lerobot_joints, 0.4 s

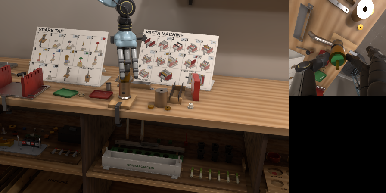R joints 3 51 -51 89 43 61 87, 667 -422 158, 0 -1 -100, -89 -47 0, 43, tips 0 -35 176, 30 95 177, 0 32 178, -30 95 177. Torso joints 557. Camera -794 -851 600, 91 21 -35, 23 -97 3
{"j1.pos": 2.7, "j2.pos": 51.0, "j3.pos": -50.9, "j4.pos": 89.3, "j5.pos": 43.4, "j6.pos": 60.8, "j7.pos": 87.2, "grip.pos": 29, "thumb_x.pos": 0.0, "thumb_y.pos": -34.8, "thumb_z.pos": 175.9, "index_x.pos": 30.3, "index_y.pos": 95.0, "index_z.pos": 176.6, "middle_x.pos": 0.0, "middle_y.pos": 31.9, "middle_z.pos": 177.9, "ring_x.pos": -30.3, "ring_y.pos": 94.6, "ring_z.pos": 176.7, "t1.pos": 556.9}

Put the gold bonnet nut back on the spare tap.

{"j1.pos": -0.9, "j2.pos": 55.1, "j3.pos": -58.5, "j4.pos": 89.1, "j5.pos": 50.2, "j6.pos": 65.0, "j7.pos": 122.1, "grip.pos": 19, "thumb_x.pos": 0.0, "thumb_y.pos": -20.6, "thumb_z.pos": 172.0, "index_x.pos": 30.3, "index_y.pos": 94.9, "index_z.pos": 176.7, "middle_x.pos": 0.0, "middle_y.pos": 11.0, "middle_z.pos": 171.0, "ring_x.pos": -30.3, "ring_y.pos": 94.5, "ring_z.pos": 176.7, "t1.pos": 557.5}
